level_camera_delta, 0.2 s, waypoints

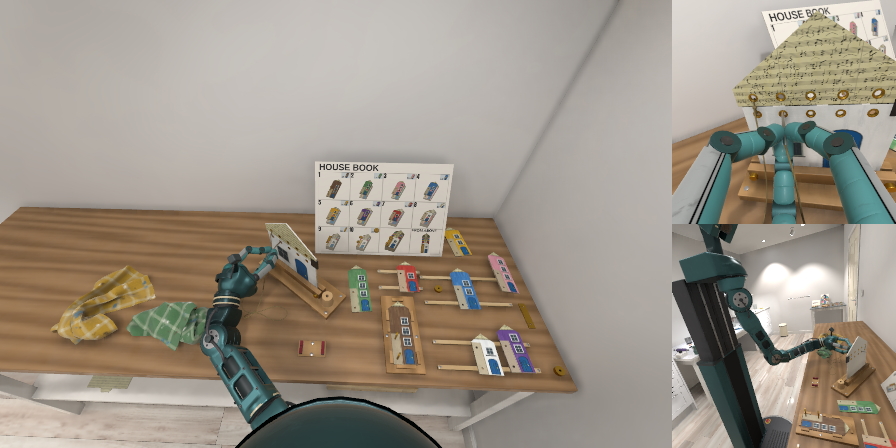R -180 609 471, 50 14 85, 65 59 -48, 0, tips 0 -8 152, 8 5 153, -4 3 151. Base. Camera 755, 0 72 69, 100 0 0

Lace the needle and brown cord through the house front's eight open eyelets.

R501495506497506512500t500510495i491495495m505497497 B500500500
